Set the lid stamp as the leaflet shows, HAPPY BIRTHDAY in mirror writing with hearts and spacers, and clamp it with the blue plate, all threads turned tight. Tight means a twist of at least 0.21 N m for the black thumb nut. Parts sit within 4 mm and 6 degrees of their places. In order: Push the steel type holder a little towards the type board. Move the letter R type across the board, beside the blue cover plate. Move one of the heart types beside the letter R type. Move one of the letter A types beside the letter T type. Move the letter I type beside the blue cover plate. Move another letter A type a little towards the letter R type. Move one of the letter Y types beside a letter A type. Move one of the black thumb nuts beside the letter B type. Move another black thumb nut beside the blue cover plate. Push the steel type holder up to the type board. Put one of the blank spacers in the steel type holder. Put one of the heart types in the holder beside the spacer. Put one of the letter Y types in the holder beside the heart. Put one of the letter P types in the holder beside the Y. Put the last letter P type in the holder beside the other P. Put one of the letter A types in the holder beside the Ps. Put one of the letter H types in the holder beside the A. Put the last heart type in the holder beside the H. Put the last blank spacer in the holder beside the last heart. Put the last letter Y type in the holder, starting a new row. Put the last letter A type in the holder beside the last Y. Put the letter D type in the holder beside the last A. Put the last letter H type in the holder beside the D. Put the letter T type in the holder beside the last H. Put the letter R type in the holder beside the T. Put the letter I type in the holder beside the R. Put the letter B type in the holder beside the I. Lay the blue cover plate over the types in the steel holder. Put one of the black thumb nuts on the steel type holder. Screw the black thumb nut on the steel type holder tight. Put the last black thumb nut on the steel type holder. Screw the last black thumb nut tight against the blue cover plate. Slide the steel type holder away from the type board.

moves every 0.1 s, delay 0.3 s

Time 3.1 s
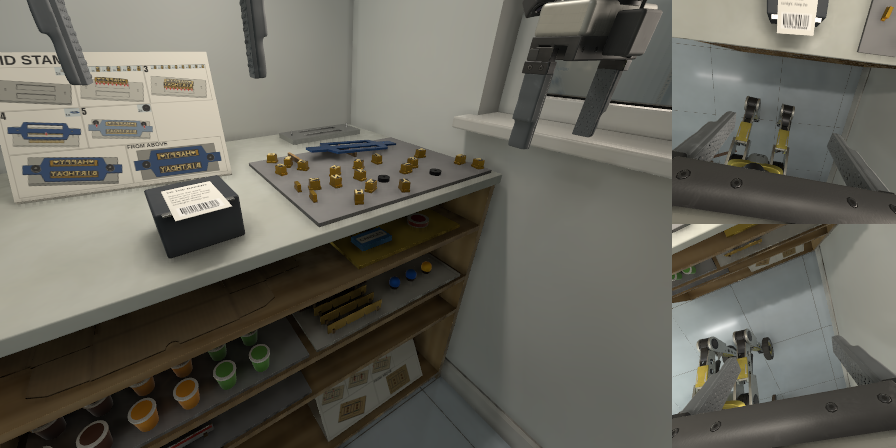C530 R561526338500600500590500543110e600498284 L466507312500600500590500543110e446477248 E474530

hold
R500498500 L500498500
R500493500e500493500 L500493500e500493500
R500487500e500486500 L500487500e500485500
R500481500e500481500 L500481500e500480500
R500477500e499478500 L500476500e501480501
R500473500e498476500 L500473500e502481503
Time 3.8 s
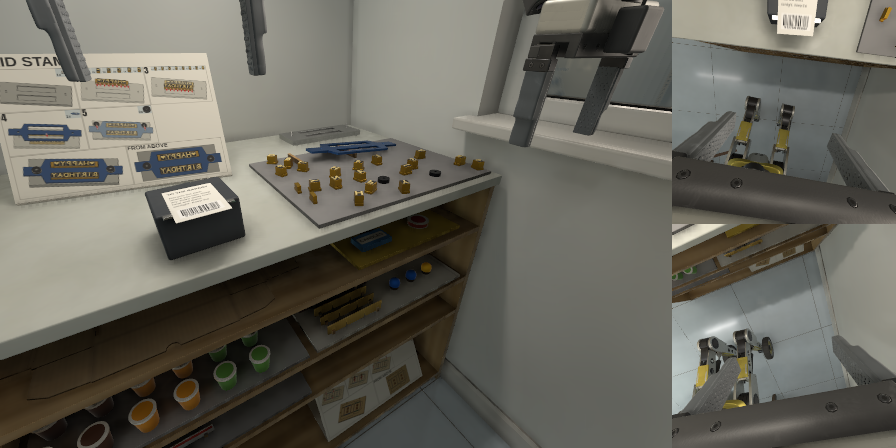C530 R561525338500600500590500543110e599499284 L466507312500600500590500543110e446478248 E474530

R500476500e499477500 L500476500e501481502
R500479500e500479500 L500480500e500480500
R500480500e500480500 L500480500e500479500
R500481500e501480500 L500481500e499479499
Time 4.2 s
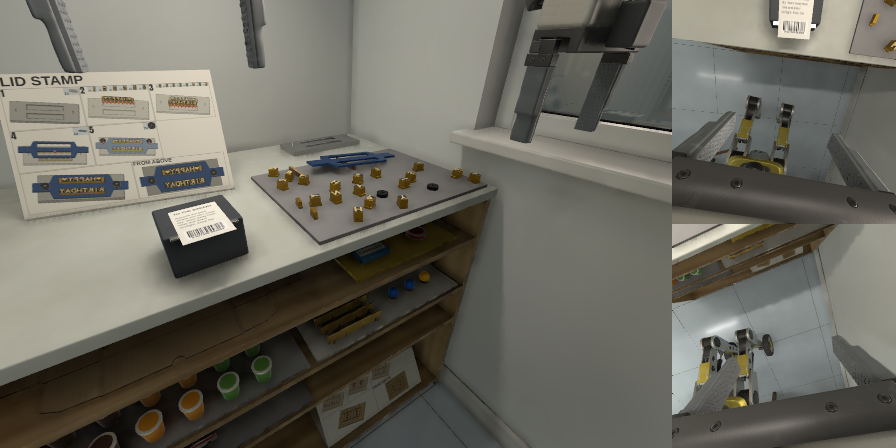C530 R561524338500600500590500543110e599498284 L466505312500600500590500543110e447479248 E474530

R500481500e501480500 L500481500e499479499
R500479500e500479500 L500479500e500480500
R500479500e500479500 L500479500e501480501
R500481500e500480500 L500481500e500479500
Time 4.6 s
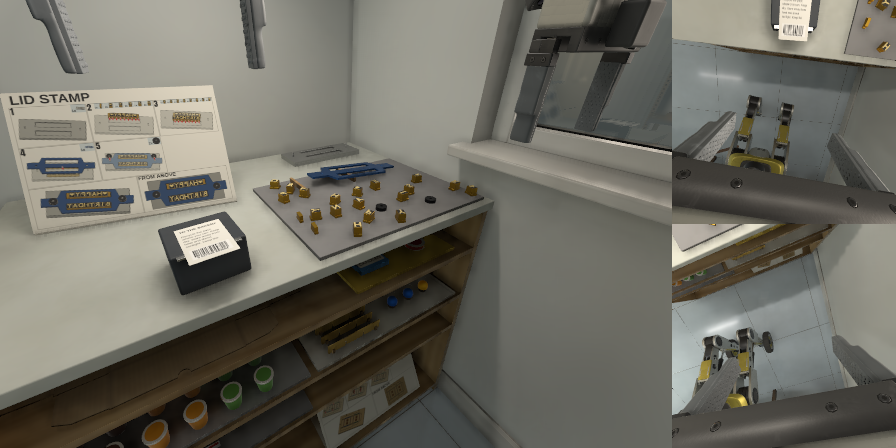C530 R561524338500600500590500543110e599497284 L466505312500600500590500543110e446477248 E474530

R500480500e500480500 L500480500e500479500
R500480500e500480500 L500480500e500479500
R500481500e501481500 L500481500e499479500
R500485500e502483500 L500485500e498478498
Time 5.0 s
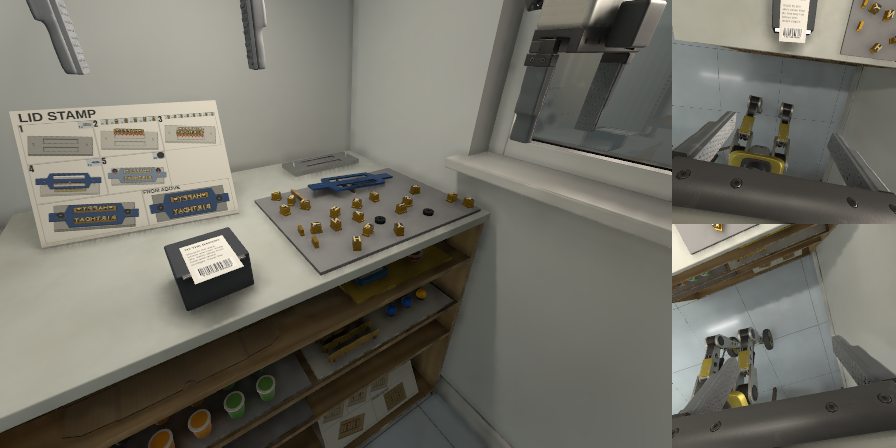C530 R561524338500600500590500543110e599498284 L466505312500600500590500543110e447479248 E474530

R500490500e502488500 L500490500e498483498
Le499492499
hold
hold
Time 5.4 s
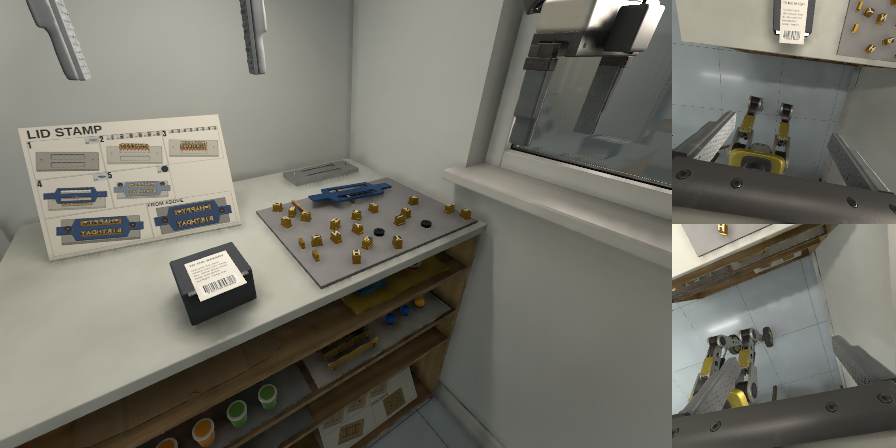C530 R561525338500600500590500543110e599498284 L466507312500600500590500543110e446478248 E474530

hold
hold
hold
B501500504
B503500511
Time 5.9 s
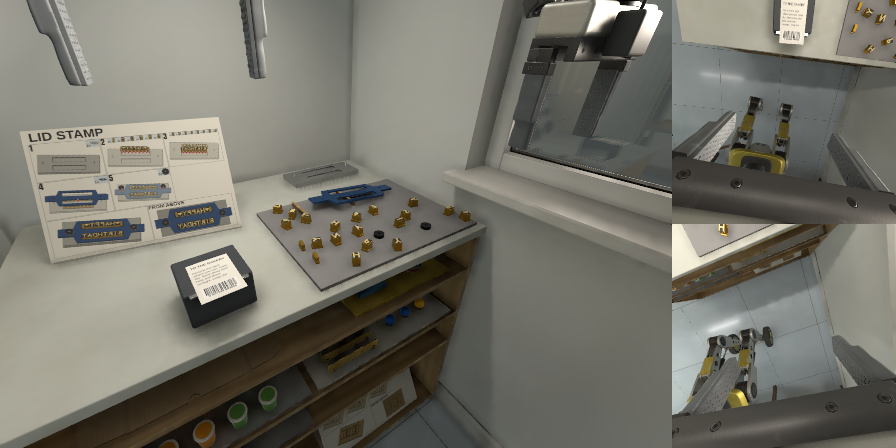C530 R561526338500600500590500543110e600498284 L466507312500600500590500543110e446477247 E474530

B505500518
B507500525
R499500501 L499500500 B508500531
B510500537
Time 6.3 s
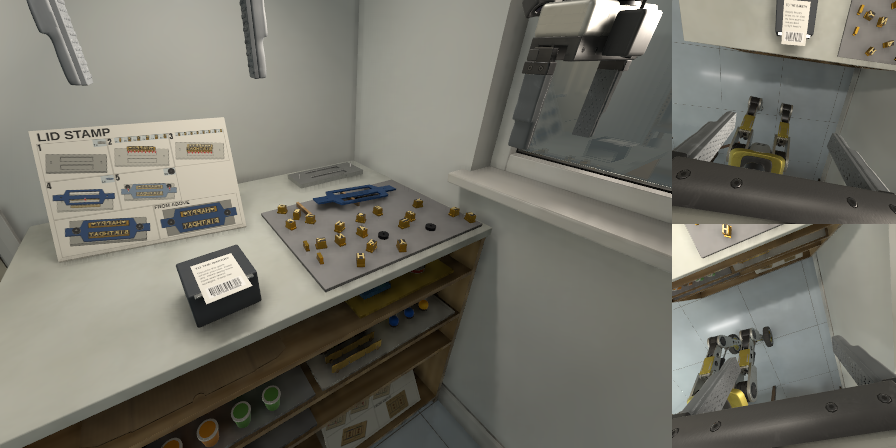C530 R561526338500600500590500543110e600498283 L466507312500600500590500543110e446477248 E474530

B512501543
B513501549
B514501555
B516501560
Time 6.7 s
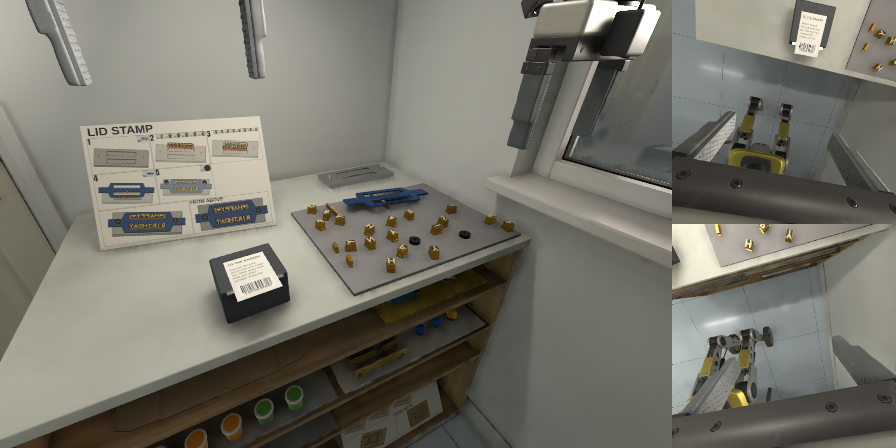C530 R560526338500600500590500543110e601498282 L466507312500600500590500543110e446477248 E474530

R499500500 B517501564
B518501568
L499500500 B519501572
B520501576
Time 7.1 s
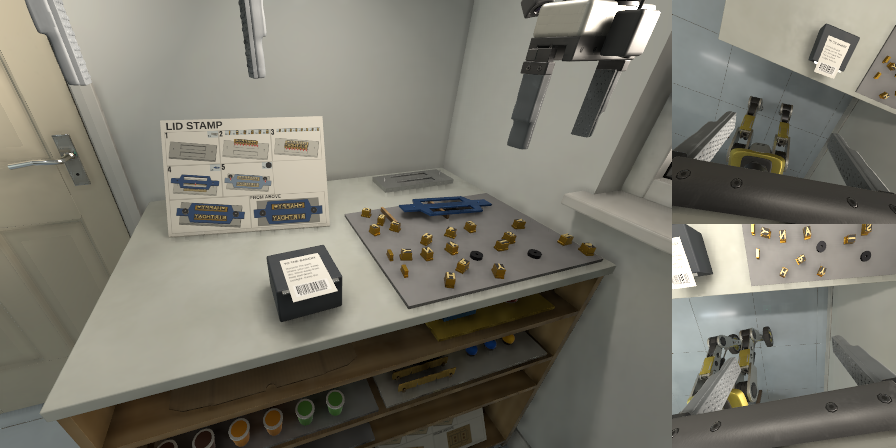C530 R560526338500600500590500543110e599498284 L466507312500600500590500543110e445477248 E474530

L499500500 B521501579
B522502581
B522502582
R499499500 B522502584
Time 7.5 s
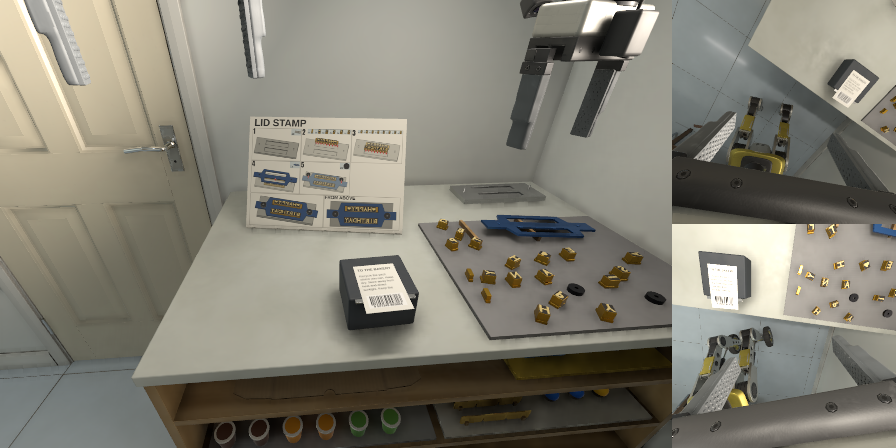C530 R560526338500600500590500543110e599498284 L466507312500600500590500543110e445477247 E474530

B522502585
B523502585
B523502584
B522501584
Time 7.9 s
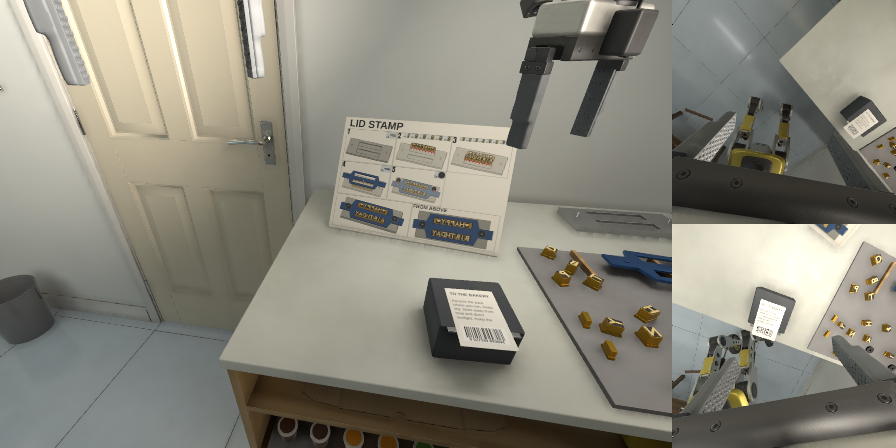C530 R560525338500600500590500543110e602498280 L466507312500600500590500543110e447477248 E474530

B522501583
B521502580
B521502577
B520501575
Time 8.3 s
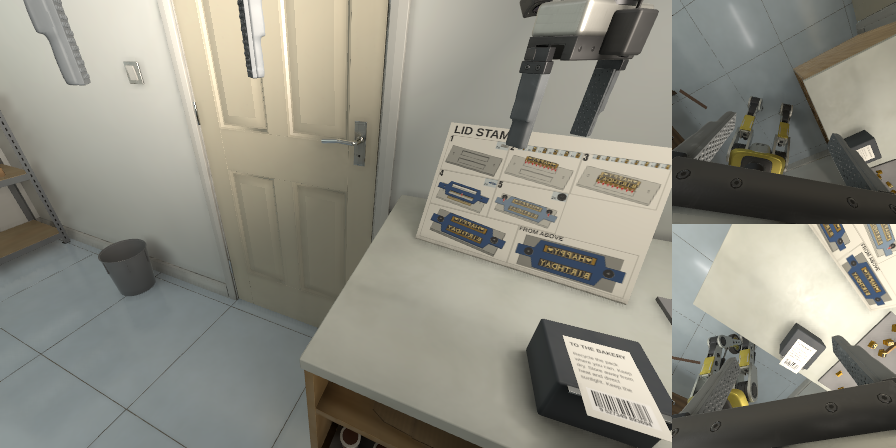C530 R560525338500600500590500543110e602497280 L466507312500600500590500543110e447477248 E474530

B519501572
B518501567
B517501562
B515501558
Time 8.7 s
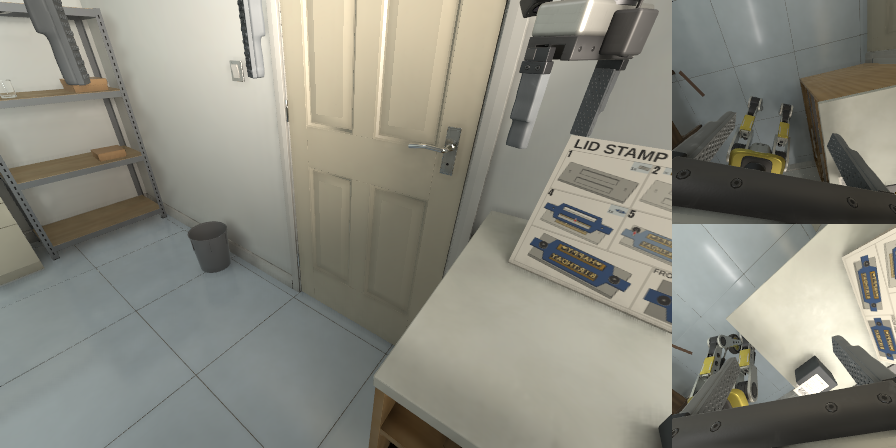C530 R560525338500600500590500543110e601497280 L466507312500600500590500543110e447477248 E474530

R501500500 B514501553
R501500499 B512501548
B511500542
L501500500 B509500535
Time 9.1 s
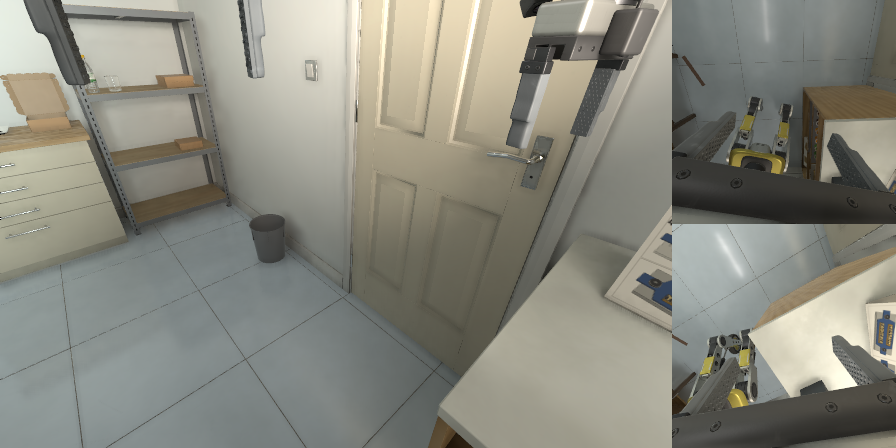C530 R560526338500600500590500543110e601497281 L466507312500600500590500543110e446477248 E474530

B508500528
B506500522
R501500499 B504500516
L501500500 B502500509
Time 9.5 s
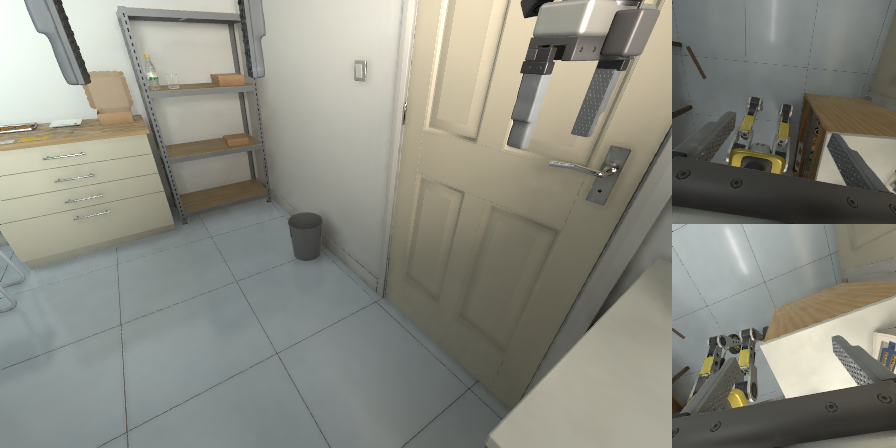C530 R560526338500600500590500543110e600498283 L466507312500600500590500543110e446477248 E474530

hold
B495500500
B488500500
R501499499 B480500500
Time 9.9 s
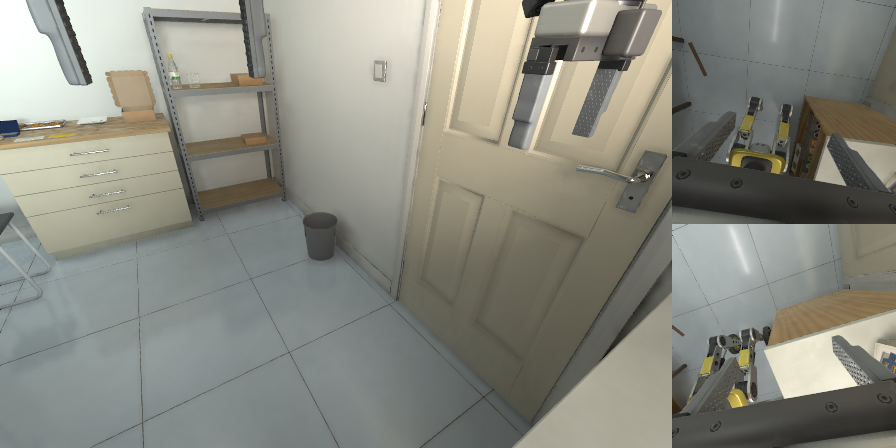C530 R561526338500600500590500543110e600498284 L466507312500600500590500543110e446477247 E474530

B472500500
B465500500
B459500500
B454500500
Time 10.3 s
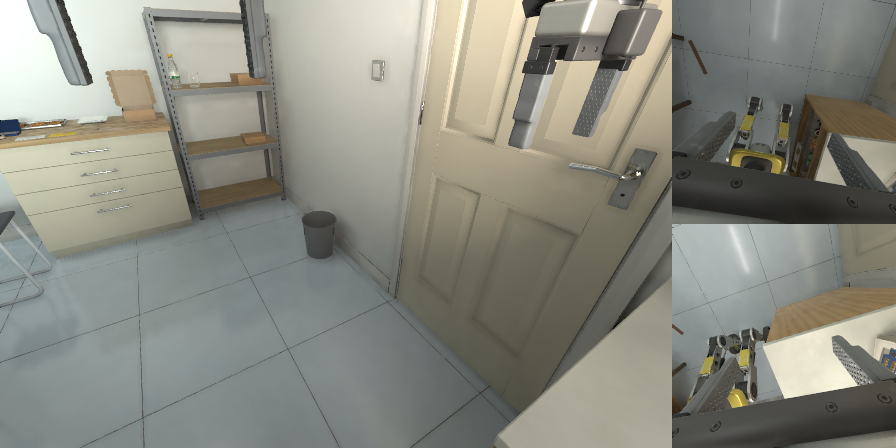C530 R561526338500600500590500543110e599498285 L466507312500600500590500543110e445477249 E474530

B449500499
B444500499
B439500500
B435500500
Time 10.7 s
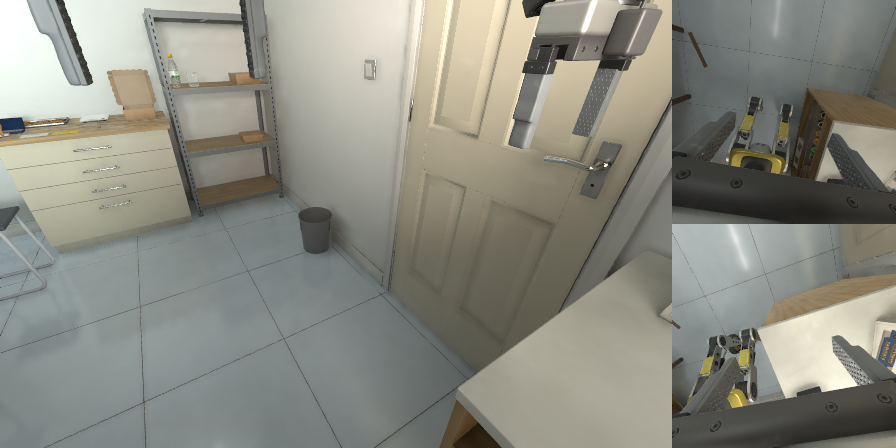C530 R561526338500600500590500543110e598498286 L466507312500600500590500543110e445477250 E474530

B432500500
B430500499
B428500499
B428500500
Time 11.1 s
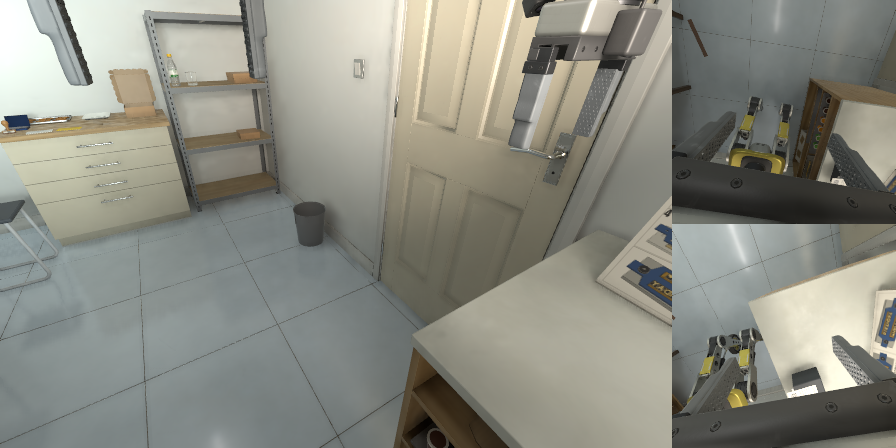C530 R561525338500600500590500543110e598498287 L466507312500600500590500543110e444477251 E474530

B428500500
B429500499
B430500499
B432500500
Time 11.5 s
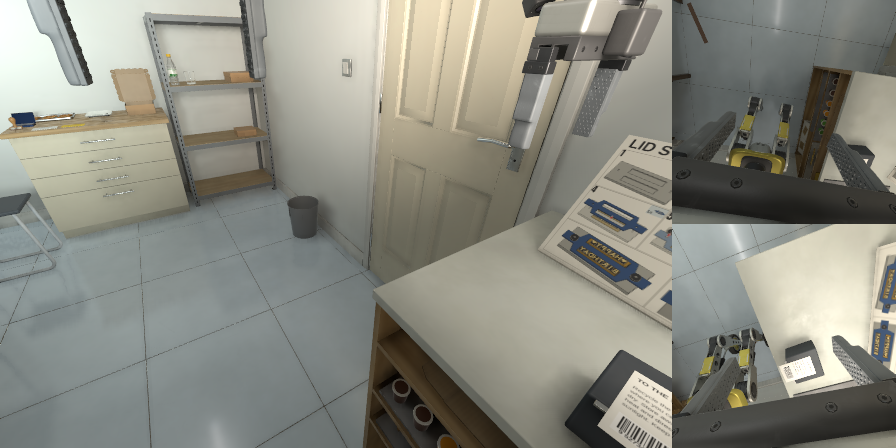C530 R561525338500600500590500543110e598498288 L466507312500600500590500543110e444477251 E474530

B435500500
B439500500
B444500500
B449500499
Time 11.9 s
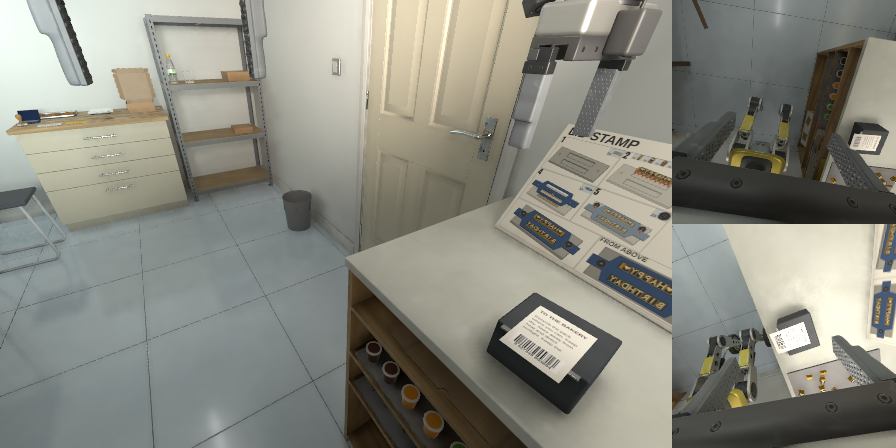C530 R561525338500600500590500543110e598498287 L466507312500600500590500543110e444477251 E474530

B454500499
B460500500
B466500500
B473500500
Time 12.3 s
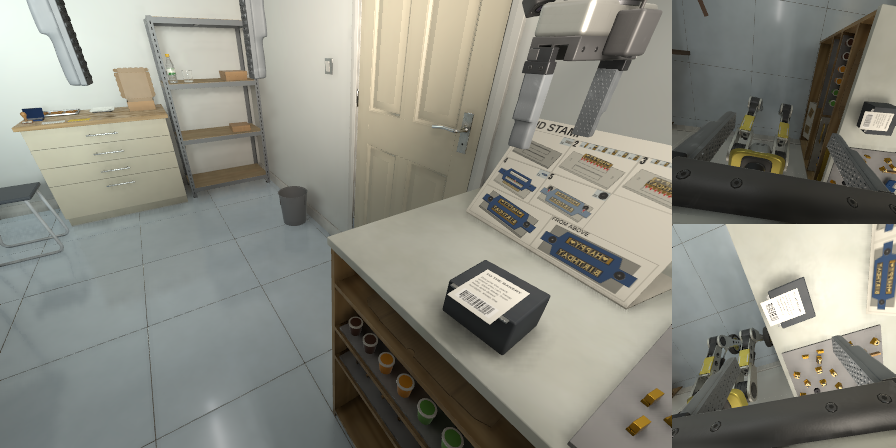C530 R561525338500600500590500543110e598498287 L466507312500600500590500543110e445477250 E474530

B480500500
B487500500
hold
B500500495
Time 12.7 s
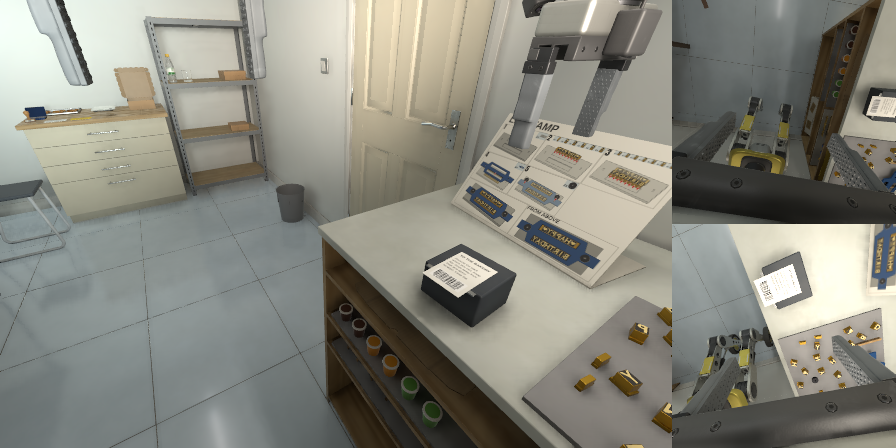C530 R561525338500600500590500543110e599498285 L466507312500600500590500543110e445477249 E474530

B504500487
B507500477
L501500500 B509500467
R501500500 B511500457
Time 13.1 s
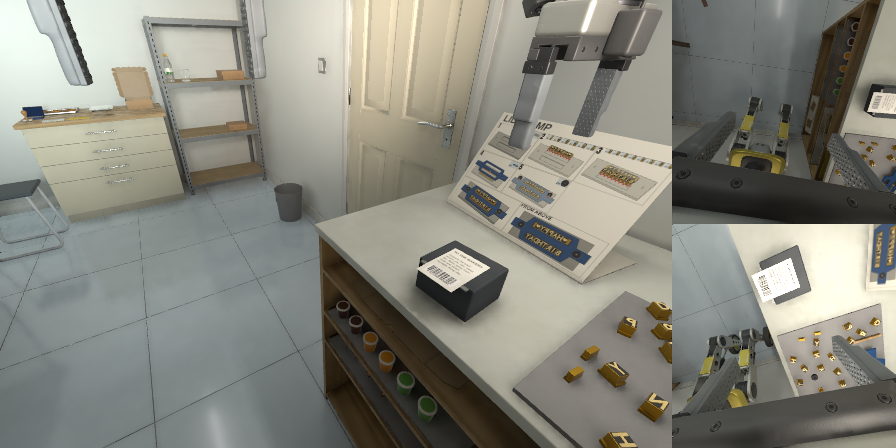C530 R561525338500600500590500543110e600498284 L466507312500600500590500543110e446477248 E474530

L501500500 B513499448
B515499441
R501501500 L501500501 B517499434
B519499429
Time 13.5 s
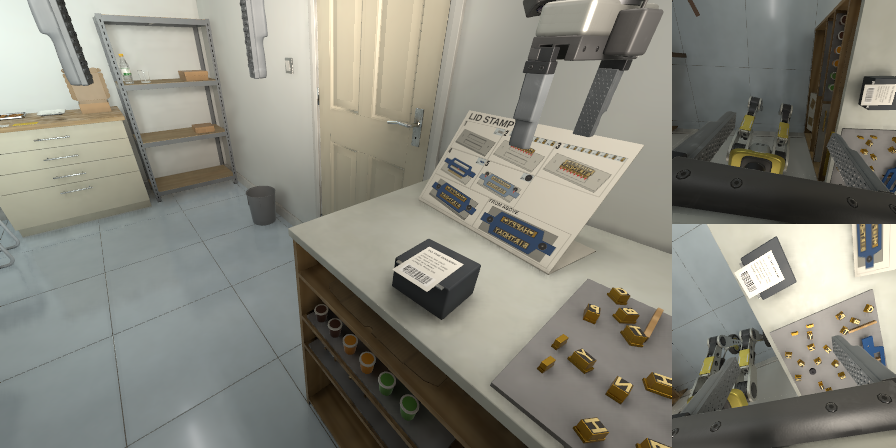C530 R561525338500600500590500543110e600498284 L466507312500600500590500543110e446477248 E474530

B520499424
L501500500 B521499421
B521498420
B521498420
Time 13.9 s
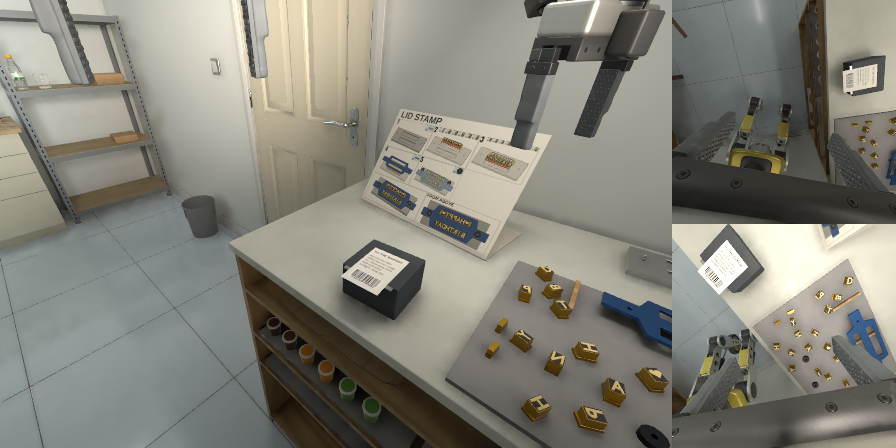C530 R561526338500600500590500543110e599498286 L466507312500600500590500543110e446477245 E474530

B521498420
L500500500 B521499422
B520499426
B518499431
